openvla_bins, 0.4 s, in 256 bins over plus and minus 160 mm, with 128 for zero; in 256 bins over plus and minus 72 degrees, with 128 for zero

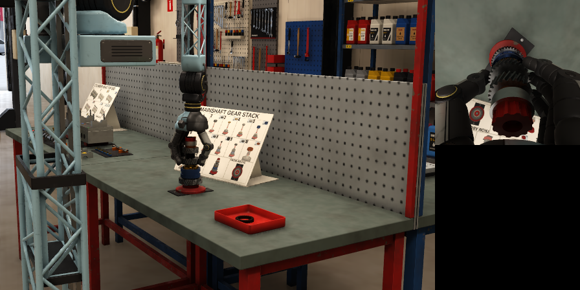R -94 51 2175, -3 99 16, -90 -10 42, 63, tips 0 -41 175, 30 34 177, 0 46 179, -30 34 177. Camera 544, 1 -99 -17

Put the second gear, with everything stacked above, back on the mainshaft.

128 136 129 128 128 128 81 128 128 128 128 128 128 128 128 128 128 128 128
